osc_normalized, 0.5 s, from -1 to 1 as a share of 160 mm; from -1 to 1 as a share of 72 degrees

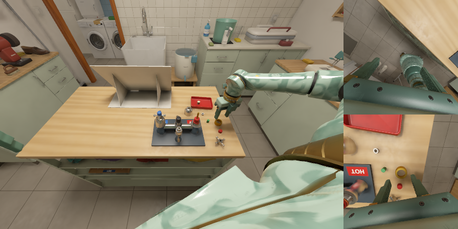R 372 -461 72, -1 1 -100, -21 -98 -1, 53. L 413 303 281, 0 0 -100, 0 -100 0, 110. Base. Head -27 48. Camera 130 -36 538, 59 -30 -75, -45 -89 0

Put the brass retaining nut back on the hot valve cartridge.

[0.005, -0.011, -0.160, 0.002, 0.001, -0.038, 0.03, 0.000, 0.000, 0.000, 0.000, 0.000, 0.000, -1.00, 0.000, 0.000, 0.000, 0.000, 0.000]
